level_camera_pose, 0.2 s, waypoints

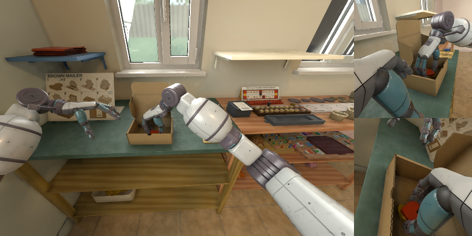R -119 416 517, 3 100 3, -91 1 41, 46, tips 21 25 153, 30 91 154, 5 91 154. L -341 341 467, 53 84 -14, -66 31 -68, 116, tips 21 10 153, 30 -126 155, 6 -126 154. Base. Head -3 33. Camera 443, 0 54 84, 100 0 0
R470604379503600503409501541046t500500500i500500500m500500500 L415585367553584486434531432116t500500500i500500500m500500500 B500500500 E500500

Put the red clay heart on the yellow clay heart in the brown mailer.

R470604379503600503409501541044 Lt500499500 E500501
